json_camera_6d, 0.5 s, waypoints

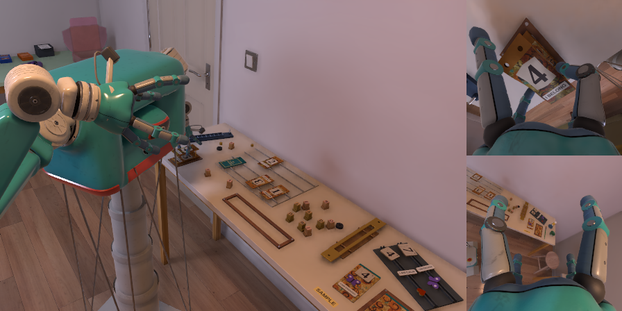R -115 -68 664, 80 10 59, 43 59 -68, 126, tips 0 -73 123, 72 0 123, 0 72 123, -72 0 123. L -226 -24 1713, -3 87 49, 61 40 -68, 52, tips 0 33 123, 91 0 113, 0 -33 123, -93 0 111. Base. Camera 898, 5 -87 -50
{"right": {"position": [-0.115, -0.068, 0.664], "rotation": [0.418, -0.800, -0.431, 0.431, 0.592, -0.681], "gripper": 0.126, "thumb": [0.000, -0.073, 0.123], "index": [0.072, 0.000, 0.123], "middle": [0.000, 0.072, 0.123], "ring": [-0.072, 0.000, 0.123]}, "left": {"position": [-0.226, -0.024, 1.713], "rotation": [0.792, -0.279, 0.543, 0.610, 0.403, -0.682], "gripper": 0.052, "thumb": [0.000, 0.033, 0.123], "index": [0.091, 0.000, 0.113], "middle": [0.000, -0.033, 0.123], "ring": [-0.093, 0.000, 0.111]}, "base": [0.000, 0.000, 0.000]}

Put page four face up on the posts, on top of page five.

{"right": {"position": [-0.114, -0.068, 0.664], "rotation": [0.419, -0.799, -0.431, 0.430, 0.592, -0.681], "gripper": 0.126, "thumb": [0.000, -0.073, 0.123], "index": [0.072, 0.000, 0.123], "middle": [0.000, 0.072, 0.123], "ring": [-0.072, 0.000, 0.123]}, "left": {"position": [-0.226, -0.011, 1.722], "rotation": [0.792, -0.278, 0.543, 0.609, 0.406, -0.681], "gripper": 0.038, "thumb": [0.000, 0.031, 0.123], "index": [0.094, 0.000, 0.110], "middle": [0.000, -0.030, 0.123], "ring": [-0.094, 0.000, 0.111]}, "base": [0.000, 0.000, 0.000]}
